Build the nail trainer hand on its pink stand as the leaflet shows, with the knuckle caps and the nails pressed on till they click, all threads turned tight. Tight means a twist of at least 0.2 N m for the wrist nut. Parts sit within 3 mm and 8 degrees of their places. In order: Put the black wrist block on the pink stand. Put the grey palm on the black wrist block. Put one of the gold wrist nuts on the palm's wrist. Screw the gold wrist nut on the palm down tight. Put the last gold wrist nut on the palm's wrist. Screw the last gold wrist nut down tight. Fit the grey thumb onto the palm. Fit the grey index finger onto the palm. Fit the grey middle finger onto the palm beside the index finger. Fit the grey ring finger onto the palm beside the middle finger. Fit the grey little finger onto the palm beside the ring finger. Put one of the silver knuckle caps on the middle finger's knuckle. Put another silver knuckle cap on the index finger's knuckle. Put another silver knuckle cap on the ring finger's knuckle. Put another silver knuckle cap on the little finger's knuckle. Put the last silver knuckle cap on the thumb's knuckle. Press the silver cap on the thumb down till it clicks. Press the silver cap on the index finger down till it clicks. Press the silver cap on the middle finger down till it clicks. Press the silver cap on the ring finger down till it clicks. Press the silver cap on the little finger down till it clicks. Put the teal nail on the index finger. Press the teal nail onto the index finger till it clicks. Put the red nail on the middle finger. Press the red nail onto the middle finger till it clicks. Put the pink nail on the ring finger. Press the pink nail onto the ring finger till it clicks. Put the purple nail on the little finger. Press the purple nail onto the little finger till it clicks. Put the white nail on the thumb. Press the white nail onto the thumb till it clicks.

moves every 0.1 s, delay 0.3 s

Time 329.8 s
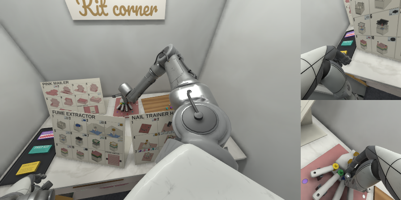C542 R450650411500600500470500596004t517539634i526563635m506556634r489545563e529545376 L400633264500600500579500439104t509510633i525388635m506387635r489387631e435647193 E447541

Rt499505499i499495499m500499500
Rt500501500i500499500m500501500r500499501
Rt500499500i500500499
Rt500499500i500501500m500503501
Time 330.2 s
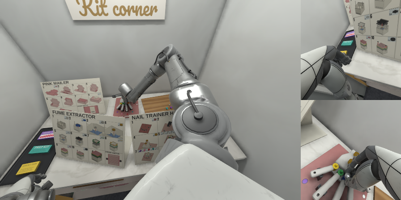C542 R450650411499600500470500596003t517540634i526563636m506555633r489546562e529545376 L400633264500600500579500439104t509510633i525388635m506387635r489387631e435647193 E447541

Rt500499500m500503501
Rt500499500i500501500m500504501
Rt499496500i500504500m500506501
Rt499494499i500506499m500513501r500499503
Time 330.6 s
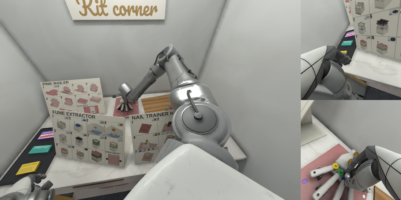C542 R450650411500600500470500596006t516538635i526565636m506555633r489545563e529545376 L400633264500600500579500439104t509510633i525388635m506387635r489387631e435647193 E447541

Rm500513501r500499505
Ri499502500m501507501r500499506
Rt500499500i499499500r500500505
Rr500500503
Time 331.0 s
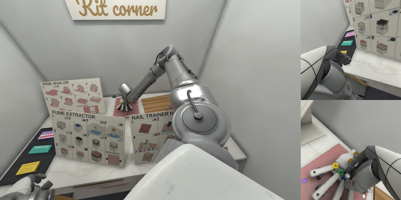C542 R450650411500600500470500596017t516534634i526569635m506565634r489544565e529545376 L400633264500600500579500439104t509510633i525388635m506387635r489387631e435647193 E447541

R500495499
R500487499e498490499
R506478499500502500500t500499500i500501500m500501500
R519473498500506500500
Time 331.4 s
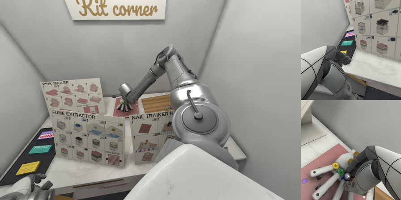C542 R450650411500600500470500596021t515532634i525569635m507569635r489544571e529545376 L400633264500600500579500439104t509510633i525388635m506387635r489387631e435647193 E447541

R534474498500511500500
R547482498500515500500
R555490499499518500500
R557496499499519499500e532491494
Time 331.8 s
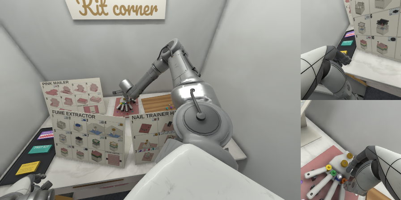C542 R456641411499600500476499597023t515531634i525570635m507570635r489544571e533539375 L401633264500600500579500439104t509510633i525388635m506387635r489387631e435647193 E447541

R557498499499519499500e530491493
R557499498500519499500
R557499498500519499500
R558500498500519499500
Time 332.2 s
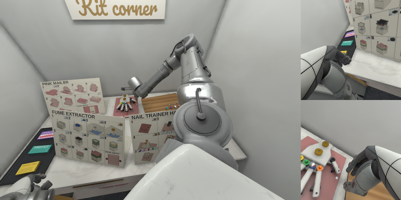C542 R478637411499600500501500600023t515531634i525570635m507570635r489544571e548534373 L400633264500600500579500439104t509510633i525388635m506387635r489387631e435647193 E447541

R558500499499519499500
R558500499499519499500
R558500498500519499500
R557499499500519499500
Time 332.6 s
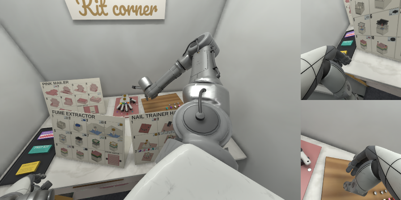C542 R501637411499600500528500596023t515531634i525570635m507570635r489544571e562533369 L400633264500600500579500439104t509510633i525388635m506387635r489387631e435647193 E447541

R557501499500519500500
R556504499500519500500
R554509498500518499500
R547516499500517499500
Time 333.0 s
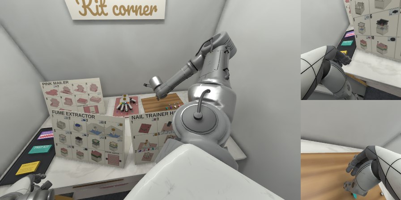C542 R525638411499600500553501585023t515531634i525570635m507570635r489544571e575531363 L400633264500600500579500439104t509510633i525388635m506387635r489387631e434647193 E447541

R536520499500514499500
R521521499500511499500
R508516498500507500500
R502507498
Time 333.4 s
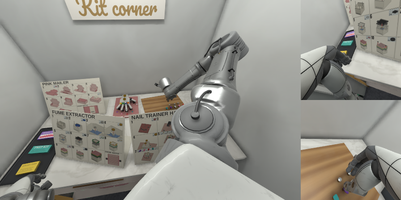C542 R547643411499600500573501568023t515531634i525570635m507570635r489544571e582530358 L400633264500600500579500439104t509510633i525388635m506387635r489387631e434647193 E447541

R501501498
hold
hold
R497502502
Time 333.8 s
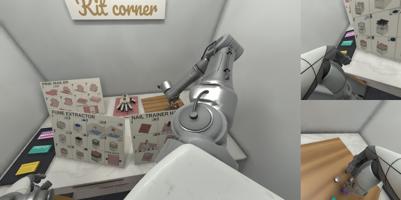C542 R550649411499600500579501562023t515531634i525570635m507570635r489544571e580532360 L400633264500600500579500439104t509510633i525388635m506387635r489387631e434647193 E447541

R494506504500501499500
R493511506
R493514505
R496516503
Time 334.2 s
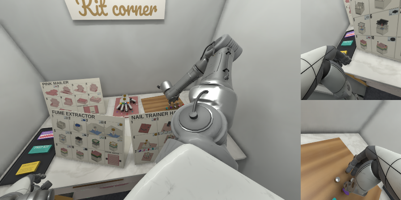C542 R550650412499600500579501562023t515531634i525570635m507570635r489544571e579533361 L400633264500600500579500439104t509510633i525388635m506387635r489387631e434647193 E447541

R499515500
R500512499
R500508498e497509503
R500504498e501508501
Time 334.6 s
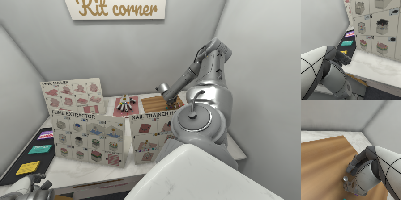C542 R548657414500600499579500561023t515531634i525570635m507570635r489544571e574537365 L400633264500600500579500439104t509510633i525388635m506387635r489387631e435647193 E447541

Re499503501
hold
hold
Rt500501500i500499500m500498500
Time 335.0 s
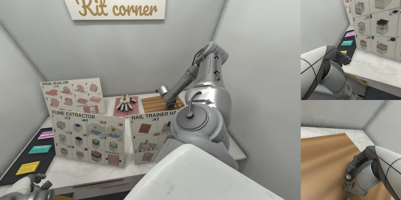C542 R548660413500600500579500561023t515531634i525570635m507570635r489544571e572540366 L400633264500600500579500439104t509510633i525388635m506387635r489387631e435647193 E447541

Rt501505500i500496500m500495500
hold
Ri500496500m500495500
Rt501504500i500496500m500495500
Ri500496500m500495500
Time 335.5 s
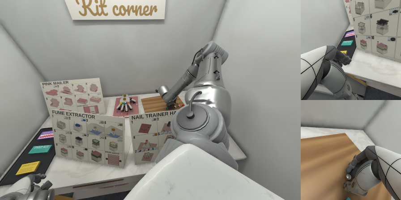C542 R548660413500600500579500561021t515532634i525569635m507568635r489544571e572540366 L400633264500600500579500439104t509510633i525388635m506387635r489387631e435647193 E447541

Rt501504500i500496500m500495500
Rt500499500i500495500m500495500
Rt500501500i500499500m500499500
R500499499t501507498i499498499m499498498
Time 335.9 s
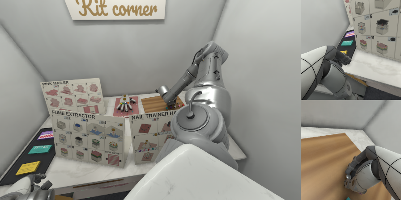C542 R548660413500600500579500561010t516537634i525564635m507562635r489544571e572540366 L400633264500600500579500439104t509510633i525388635m506387635r489387631e435647193 E447541

Rt501513496i499497498m499497497r500500497
Rt502515495i499495498m499495497
R500497499t501512496i499493497r500500497
R500491499t501511497r500500497
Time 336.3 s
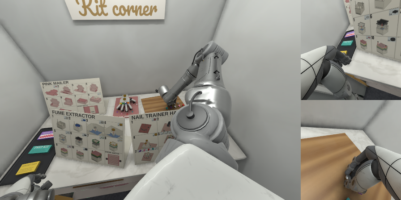C542 R548660413500600500579500561009t516536635i526562636m507560636r489544571e572540366 L400633264500600500579500439104t509510633i525388635m506387635r489387631e434647193 E447541

R500483499t500510497i498491497m500497499r500500497
R498472498501498500500t500510497r500500497
R492463498501495500500t500510497m500498500r500501497
R479460498500491500500t500510496r500501497
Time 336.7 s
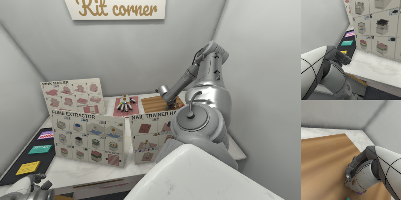C542 R547659414500600500579500561004t517540633i526563635m506557634r489544567e573539365 L400633264500600500579500439104t509510633i525388635m506387635r489387631e435647193 E447541

R466464498499488500500t500510496r500501497
R455473499500486500500t500510497
R448483499500486500500t500510497r500501498
R445492498500486500500t500510497
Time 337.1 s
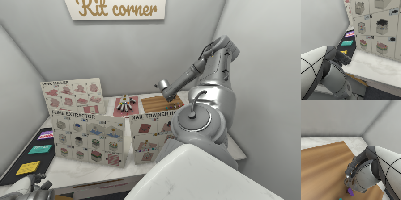C542 R543645413500600500575500567005t517539634i526563635m506557635r489545563e578533361 L400633264500600500579500439104t509510633i525388635m506387635r489387631e434647193 E447541

R445496498500486500500t500511497r500502499
R445497498500486500500t499511497
R446498497500486500500t499511497e468505514
R445499497500486500500t499511496
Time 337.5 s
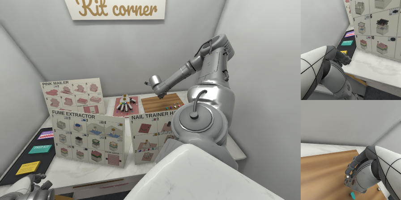C542 R523638413500600500560500580005t517539634i526563635m506557635r489546560e573533364 L400633264500600500579500439104t509510633i525388635m506387635r489387631e434647193 E447541

R445498498500487501500t499510496
R445499498500487501500t499510496
R446499497501486501500t499510497
R446500497501486500500t499510497e463508508
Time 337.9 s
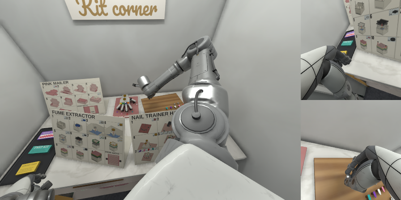C542 R500637413501600500542500591005t517539634i526563635m506557635r489547560e560536370 L400633264500600500579500439104t509510633i525388635m506387635r489387631e435647193 E447541

R448502498500486500500t499510497e462507506
R451506498500487501500t499511497m501499499
R458510498501489501500t499511497
R472512498501492501500t498510497
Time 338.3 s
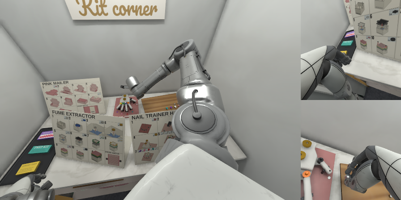C542 R477638412501600500524500597005t517539634i526563635m506557635r489547560e546540374 L400633264500600500579500439104t509510633i525388635m506387635r489387631e435647193 E447541

R485512498500494501500t498510496
R496508498500497501500t498510496
R500502499t498510497
Rt498510497
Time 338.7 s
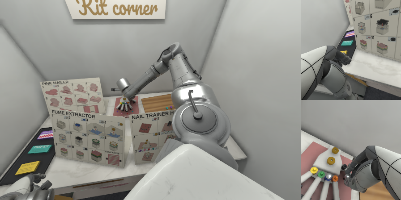C542 R459641412501600500507500600005t517539634i526563635m507558634r489547560e533544375 L401632264500600500579500439104t509510633i525388635m506387635r489387631e435647193 E447541

Rt498510497
R499499498t498511497i498491497
R495502499t498511497
R492505499t498511497
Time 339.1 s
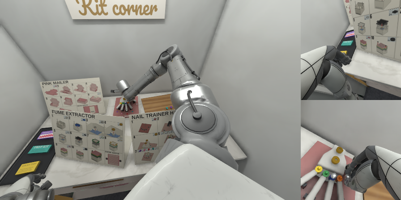C542 R458644412500600500505500600005t517539634i526563635m507558634r489547560e532545376 L400632264500600500579500439104t509510633i525388635m506387635r489387631e435647193 E447541

R493506499t498511496
R497505499t498511496
R500504498t498511496
R501504498t498511497
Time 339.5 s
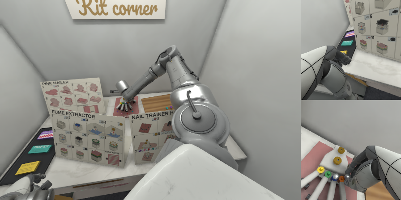C542 R456645412500600500505500600005t517539634i525563635m507558634r489547560e530547376 L400632264500600500579500439104t509510633i525388635m506387635r489387631e435647193 E447541

R501504499t498510497
R501504499t498511497m500499500
R500502499t498511496
Rt498511496
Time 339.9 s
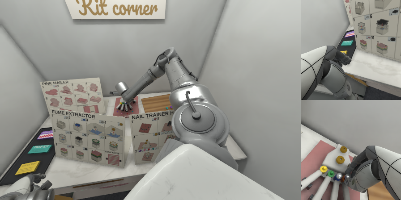C542 R455648412500600500505500600005t517539634i525563635m507558634r489547560e529548376 L400632264500600500579500439104t509510633i525388635m506387635r489387631e435647193 E447541

Rt497511496
Rt497511496
Rt498508498i499493498
Rt499503499i500498499m500499500
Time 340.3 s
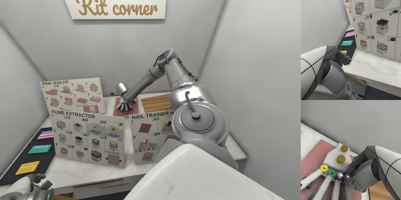C542 R455649412500600500505500600005t517539634i525563635m507558635r489547560e529549376 L400632264500600500579500439104t509510633i525388635m506387635r489387631e435647193 E447541

Rt500499500i500501500m500501500
hold
Rt500499500i499501500m500502500
Ri500501500m500502500
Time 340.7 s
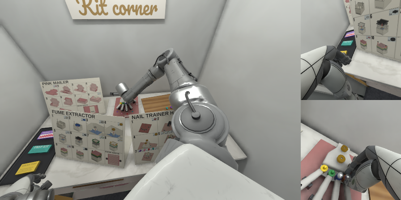C542 R455649412500600500505500600006t517539634i526563636m507558635r489547560e529549376 L400632264500600500579500439104t509510633i525388635m506387635r489387631e435647193 E447541

R500499498t500497500i500503500m500504500
Rt499494500i500506500m500508500r500498503
Ri500504500m500508500r500497507
Rt500497500i500501500r500497507
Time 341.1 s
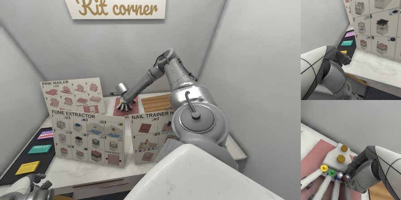C542 R455649412500600500505500600009t516537634i525565636m507560635r489547560e529549376 L400632264500600500579500439104t509510633i525388635m506387635r489387631e435647193 E447541

R501498499r500498507
R501494499
R500489499t500499500i500501500m500502500r500500503e500493500
R500487498t500498500i500503500m500503500e499492500
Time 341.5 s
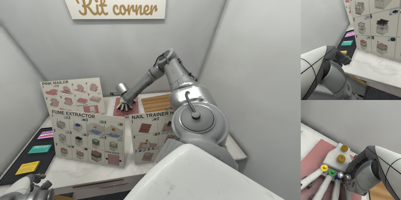C542 R455649412500600500505500600021t515532634i525570636m507568635r489544566e529549376 L400632264500600500579500439104t509510633i525388635m506387635r489387631e435647193 E447541

R499487498r500500501e499494500
R492492498r500500501e492498500 Le498502502
R484496498
R479499497
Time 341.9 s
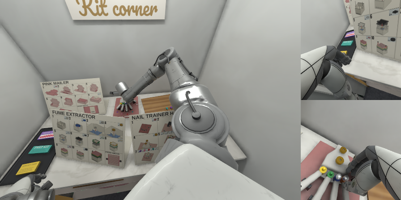C542 R455647412500600500505500600023t515531634i525570636m507570635r489543570e529548376 L400633264500600500579500439104t509510633i525388635m506387635r489387631e435647192 E447541

R479498497
R487498497
hold
hold
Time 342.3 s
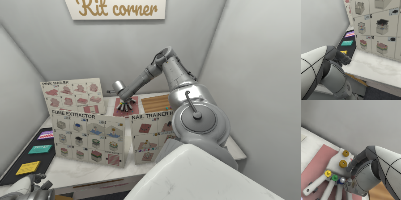C542 R450645412500600500505500600026t515530634i525572636m507572635r489543571e525547376 L400633264500600500579500439104t509510633i525388635m506387635r489387631e435647193 E447541

hold
R501501497t500501500i500498500m500499500
R501503496i500499500m499500500
R501506497t500505499i500497499m500498499r500500499
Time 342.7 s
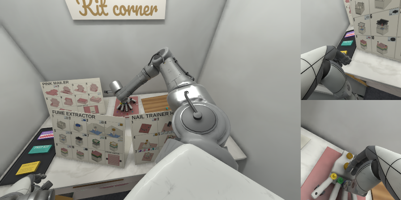C542 R446645412500600500505500600026t515530634i525572636m507572635r489543571e522548375 L401633264500600500579500439104t509510633i525388635m506387635r489387631e435647193 E447541

R500507499t500501500i500498500m500499500r500501500
R500507499i500499500m500500501r500500501
R500505499t500503500i500498500m500499500r500500499
R501502500t500499500i500499500m500499500r500499500
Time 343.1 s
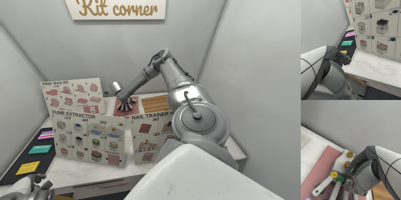C542 R447647411500600500505500600023t515531634i525570635m507571635r489543571e522549375 L401633264500600500579500439104t509510633i525388635m506387635r489387631e435647193 E447541

R502499501t500501500
R503498501t500504499i500497499m500497499r500500499
R502499501t500499500i501500500m500501500r500501500
R501499500t500503499i500498499m500498499
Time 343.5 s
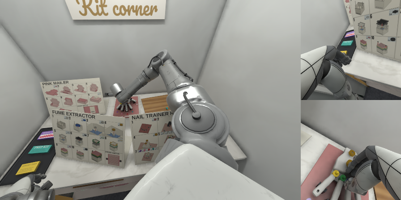C542 R447649411500600500505500600019t516534634i525568635m507570635r489543571e521551375 L401633264500600500579500439104t509510633i525388635m506387635r489387631e435647193 E447541

Rt500507498i499497499m500497499r500501497
Rt501511497i499495498m500495498r500500497
Rt500510498i499496499r500500497
Rt500506499m500498500r500500497
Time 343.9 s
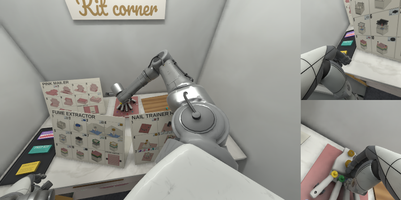C542 R447649412500600500505500600018t516534634i526567635m507569635r489544571e522551375 L401633264500600500579500439104t509510633i525388635m506387635r489387631e435647193 E447541

Rt498492502i501506502m500504502r500499504
Rt498490502i501506502
R501498499t498489503m500503502
R499497496
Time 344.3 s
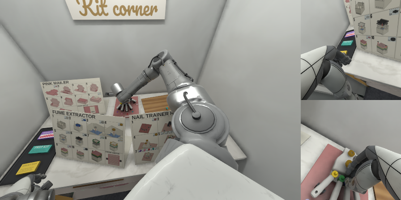C542 R447649412500600500505500600006t517540632i525562633m507564633r489544567e522551376 L401633264500600500579500439104t509510633i525388635m506387635r489387631e435647193 E447541

R498492496t500501500
R499488497i500501500m500501500
R500486498t500502499i500502500m500502500e501492500
R502486499i500502500e502492500
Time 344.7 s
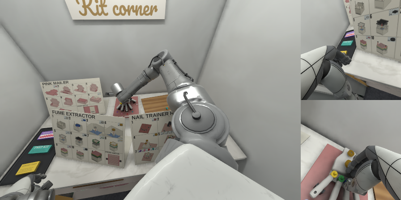C542 R447649412500600500505500600023t515529635i526568635m507568635r489543572e522551375 L401633264500600500579500439104t509510633i525388635m506387635r489387631e435647193 E447541

R511490500e507491500
R521495500
R526498500
R525497500
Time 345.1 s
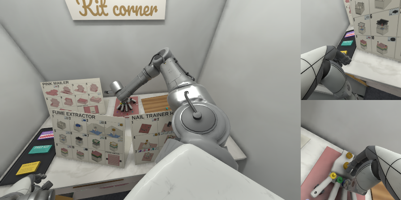C542 R447645411500600500505500600022t515531635i526569635m507570636r489543572e523548375 L401633264500600500579500439104t509510633i525388635m506387635r489387631e435647193 E447541

R516498499
hold
R500499499
hold
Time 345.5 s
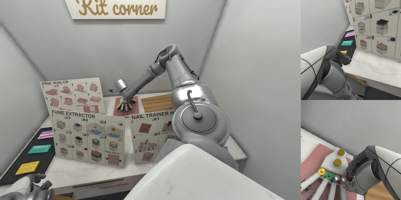C542 R456642412500600500505500600023t515531635i526570635m507570636r489543572e531544376 L401632264500600500579500439104t509510633i525388635m506387635r489387631e435647193 E447541

R501498499
R507493499501501500500
R515487499501503500500
R528486498500507500500
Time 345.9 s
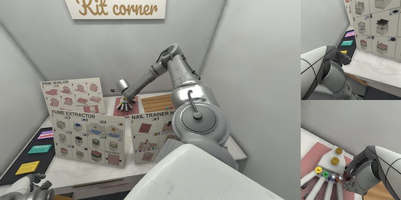C542 R458642412500600500505500600023t515531635i526570635m507570636r489543572e533544376 L400632264500600500579500439104t509510633i525388635m506387635r489387631e435647193 E447541

R541489499500512500500
R550493499500515500500e529490496
R554496499500516500500e528491495
R556497499499517500500e531492493
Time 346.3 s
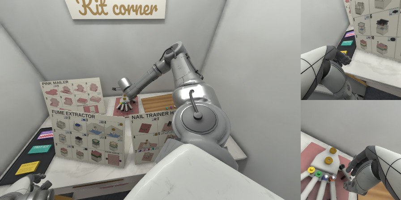C542 R464639412500600501510499600023t515531635i526570635m507570636r489543572e538542375 L401632264500600500579500439104t509510633i525388635m506387635r489387631e435647193 E447541

R557499499499517500500e531494492
R557499500500517499500e531492491
R556499500500517499500
R556499499500517499500
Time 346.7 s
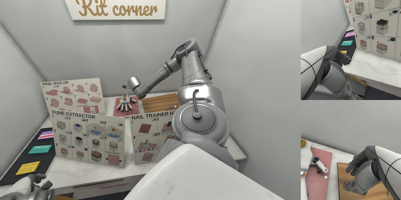C542 R486637412499600501532500595023t515531635i526570635m507570636r489543572e552538373 L400633264500600500579500439104t509510633i525388635m506387635r489387631e435647193 E447541

R556498499500517499500
R556499499500517499500
R556499499500517500500
R556499499500516500500
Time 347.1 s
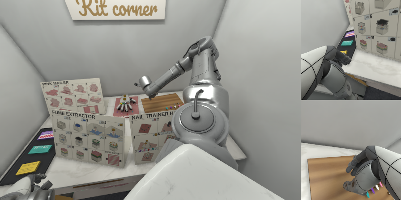C542 R509638413500600501554500584023t515531635i526570635m507570636r489543572e565535368 L400633264500600500579500439104t509510633i525388635m506387635r489387631e435647193 E447541

R556500499500516500500
R556503500500517499500
R554507500499517499500
R547514500500515500500
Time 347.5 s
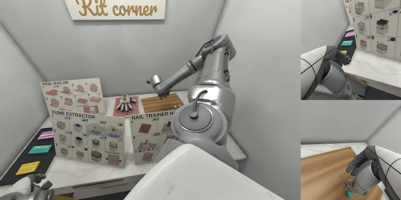C542 R533638413499600501573500568023t515531635i526570635m507570636r489543572e577532362 L400633264500600500579500439104t509510633i525388635m506387635r489387631e435647193 E447541

R539519499500513500500
R525520499500511499500
R512517499500508499500
R503510498
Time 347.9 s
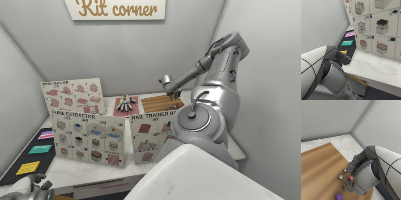C542 R555641413499600500587500549023t515531635i526570635m507570636r489543572e583531358 L400633264500600500579500439104t509510633i525388635m506387635r489387631e434647193 E447541

hold
R500499498
hold
R500500499
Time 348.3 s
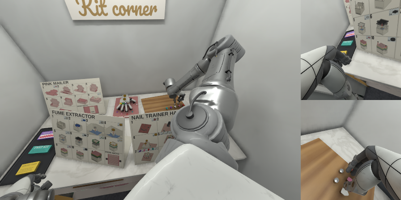C542 R562649413500600500592500539023t515531635i526570635m507570636r489543572e581533359 L400633264500600500579500439104t509510633i525388635m506387635r489387631e434647193 E447541

R498502502
R495506505
R494511507501500500500e485507510
R495515506
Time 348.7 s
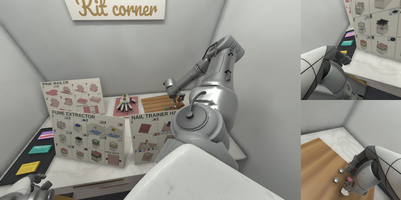C542 R562649413500600500592500539023t515531635i526570635m507570636r489543572e581533360 L400633264500600500579500439104t509510633i525388635m506387635r489387631e434647193 E447541

R497516504
R500516500
R500512499
R500508498
